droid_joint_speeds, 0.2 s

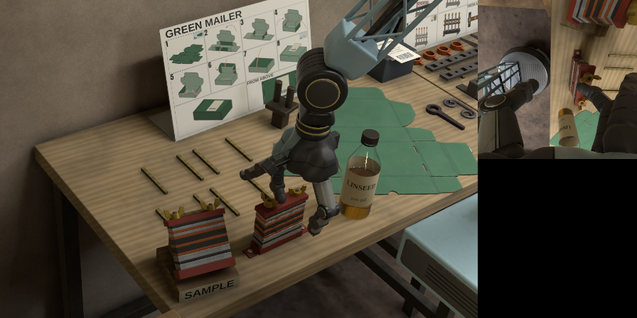R joints -38 11 10 136 -5 32 51, 350 310 140, 1 0 -100, 100 1 1, 72, tips 0 -48 175, 30 122 159, 0 48 177, -30 117 163. Torso joints 511. Base. Camera -395 1070 1030, 62 -51 -60, -58 -81 8

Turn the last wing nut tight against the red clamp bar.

[-0.14, 0.10, 0.04, -0.16, -0.04, 0.06, 0.21, 0.55, 0.000, 0.000, 0.000, 0.000, 0.000, 0.000, 0.000, -0.005, 0.001, 0.000, 0.009, -0.008, 0.000, 0.000, 0.000, 0.00]
